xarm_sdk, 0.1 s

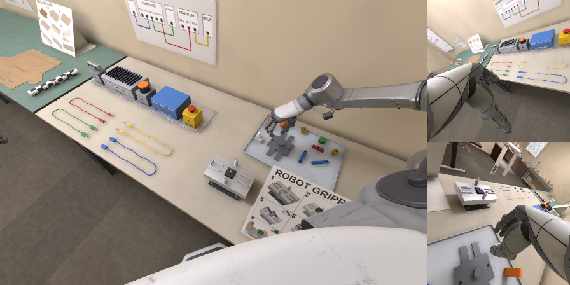R 501 -421 138, -1 0 -100, 25 97 0, 30, tips 15 27 134, 26 74 135, 7 74 135, -11 44 71. L 473 398 373, 0 0 -100, -100 0 0, 104, tips 9 10 133, 25 -112 135, 6 -113 135, -11 -113 131. Base. Camera 124 -23 728, 56 -18 -81, -30 -95 0
right.set_servo_cartesian([501.3, -420.8, 137.7, 179.9, -0.4, 165.6])
right.set_gripper_position(249)
right.move_thumb(14.7, 27.3, 134.2)
right.move_index(25.6, 73.9, 135.2)
right.move_middle(6.9, 73.9, 135.2)
right.move_ring(-10.8, 43.6, 71.0)
left.set_servo_cartesian([472.6, 397.8, 372.7, 179.9, 0.0, -90.0])
left.set_gripper_position(850)
left.move_thumb(8.8, 9.9, 133.1)
left.move_index(24.9, -112.4, 134.9)
left.move_middle(6.5, -112.6, 135.3)
left.move_ring(-11.3, -113.2, 131.3)
base.move(0.0, 0.0, 0.0)

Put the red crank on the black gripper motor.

right.set_servo_cartesian([498.7, -452.6, 129.8, 179.8, 0.0, 142.6])
right.move_thumb(14.9, 27.3, 134.1)
right.move_index(25.5, 73.1, 135.4)
right.move_ring(-10.8, 43.5, 70.4)
left.set_servo_cartesian([472.6, 398.0, 372.7, 179.9, 0.0, -90.0])
